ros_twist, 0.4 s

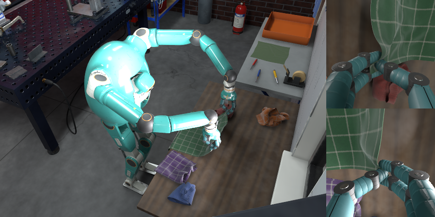R 601 -133 884, 10 8 -99, 100 0 10, 0, tips 0 2 141, 12 5 146, -12 0 143. L 605 149 886, 10 -14 -98, -100 -1 -9, 0, tips 0 0 141, 12 -5 146, -12 -1 144. Base. Camera 805 -1054 2078, -33 63 -70, 90 42 -4

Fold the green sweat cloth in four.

right_twist: {linear: {x: -0.109, y: -0.006, z: 0.040}, angular: {x: 0.00, y: -0.27, z: -0.03}}
right_gripper: {position: 0.000}
right_thumb: {thumb_x: 0.000, thumb_y: 0.000, thumb_z: 0.000}
right_index: {index_x: 0.000, index_y: 0.000, index_z: 0.000}
right_middle: {middle_x: 0.000, middle_y: -0.002, middle_z: 0.000}
left_twist: {linear: {x: -0.110, y: 0.001, z: 0.038}, angular: {x: -0.02, y: -0.26, z: 0.05}}
left_gripper: {position: 0.000}
left_thumb: {thumb_x: 0.000, thumb_y: 0.000, thumb_z: 0.000}
left_index: {index_x: 0.000, index_y: 0.000, index_z: 0.000}
left_middle: {middle_x: 0.000, middle_y: 0.000, middle_z: 0.000}
cmd_vel: {linear: {x: 0.000, y: 0.000}, angular: {z: 0.000}}
